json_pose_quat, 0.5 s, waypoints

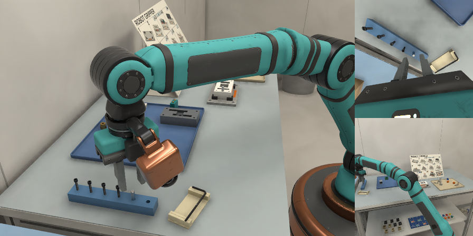R 567 778 73, 1 0 -100, -54 -84 0, 30. Camera 254 1189 495, 39 -78 -48, -90 -44 -2
{"arm": {"position": [0.567, 0.778, 0.073], "rotation": [0.000, -0.960, 0.280, -0.003], "gripper": 0.030}}

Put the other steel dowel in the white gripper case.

{"arm": {"position": [0.569, 0.778, 0.043], "rotation": [-0.004, -0.959, 0.285, 0.001]}}
